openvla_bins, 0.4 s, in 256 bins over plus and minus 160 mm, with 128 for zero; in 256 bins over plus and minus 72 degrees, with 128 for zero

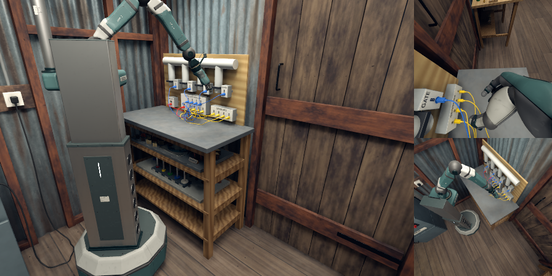R 8 -321 1409, 24 36 90, 42 80 -43, 33, tips 15 14 124, 15 79 125, 6 44 74. Base. Camera 1325, 1 -93 -35

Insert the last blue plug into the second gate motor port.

54 145 90 128 131 130 87 128 128 128 128 128 128 128 128 128 128 128 128
